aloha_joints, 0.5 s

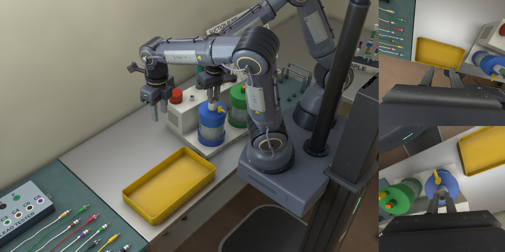R joints -47 44 1 94 -16 58 -106, 361 102 224, 0 0 -100, 27 96 0, 17. L joints 47 0 30 103 -20 72 -2, 350 377 324, -1 0 -100, 17 -99 0, 39. Torso joints 580. Base. Camera -383 999 1121, 52 -54 -66, -72 -70 0
[0.820, -0.006, 0.521, 1.798, -0.348, 1.265, -0.034, 0.35, -0.819, 0.765, 0.011, 1.646, -0.283, 1.011, -1.852, 0.15, 0.580, 0.000, 0.000, 0.000]

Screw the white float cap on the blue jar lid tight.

[0.820, -0.007, 0.522, 1.795, -0.347, 1.269, -0.035, 0.35, -1.013, 0.781, -0.266, 1.648, -0.062, 0.983, -0.966, 0.12, 0.579, 0.000, 0.000, 0.000]
